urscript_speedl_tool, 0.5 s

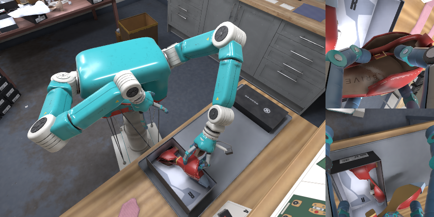R -53 627 461, 26 94 23, 95 -20 -24, 126, tips 0 -73 123, 73 0 123, 0 73 123, -73 0 123. L 128 718 276, -37 79 -49, 39 -35 -85, 44, tips 0 32 121, 23 0 122, 0 -26 123, -45 0 123. Base. Camera 925, 0 80 60, 100 0 0

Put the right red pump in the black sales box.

speedl(in_tool([0.000, 0.000, 0.000, 0.00, 0.00, 0.00]), a=5) # right
rq_move(0) # right
set_thumb([0.000, 0.000, 0.000]) # right
set_index([0.000, 0.000, 0.000]) # right
set_middle([0.000, 0.000, 0.000]) # right
set_ring([0.000, 0.000, 0.000]) # right
speedl(in_tool([-0.009, 0.042, 0.059, -0.17, 0.38, -1.01]), a=5) # left
rq_move(195) # left
set_thumb([0.000, 0.000, 0.000]) # left
set_index([0.000, 0.000, 0.000]) # left
set_middle([0.000, 0.000, 0.000]) # left
set_ring([0.000, 0.000, 0.000]) # left
set_base([0.000, 0.000, 0.000])
